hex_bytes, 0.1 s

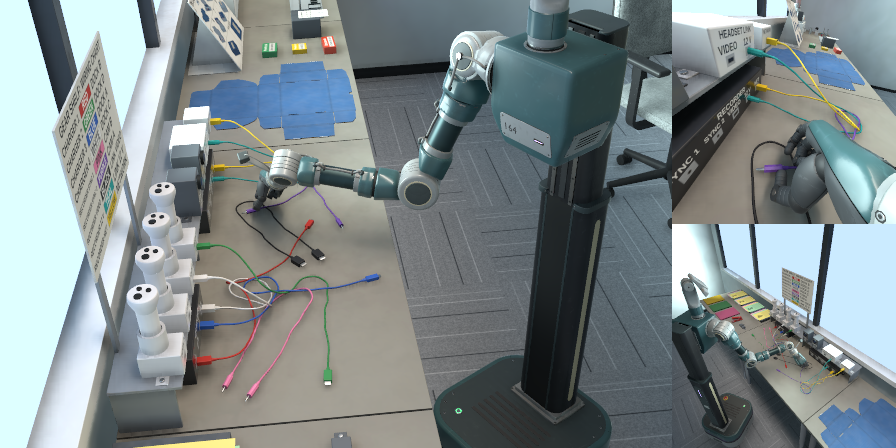R -268 1142 1762, -45 89 1, 3 0 100, 13, tips 17 27 107, 17 66 108, 7 43 74, -10 41 63, -22 39 58. Base. Camera 1168, -3 57 82, 100 5 0

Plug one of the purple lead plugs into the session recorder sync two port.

8188087C58667FA735DCF8008008008008008008008008008007FF814800800800800800800
